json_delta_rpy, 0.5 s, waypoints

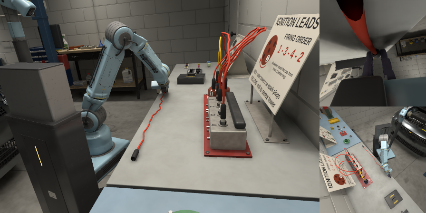R 519 -176 16, 64 21 -73, -32 95 0, 16. Base. Camera -602 -761 409, 81 46 -37, 46 -88 -9

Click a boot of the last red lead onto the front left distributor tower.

{"arm": {"position": {"x": -29.6, "y": -51.8, "z": 80.1}, "rotation": {"roll": -21.6, "pitch": 15.7, "yaw": 16.1}, "grip": 0.00}, "base": {"forward": -0.2, "left": -0.1, "turn_left": 0.0}}
